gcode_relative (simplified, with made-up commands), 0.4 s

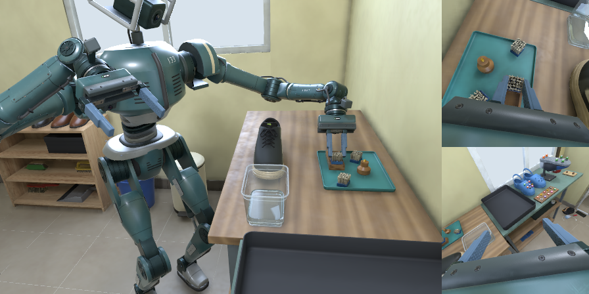R 484 -245 314, 83 15 -53, 18 -98 0, 110. L 565 350 52, 42 -49 -77, -76 -65 0, 29. Base. Camera 1064 -482 517, -72 55 -42, 63 77 -7

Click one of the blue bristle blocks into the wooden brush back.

T2 G91 G1 X0.4 Y-0.4 Z-8.1 A0.0 B0.0 C0.0 S0.0
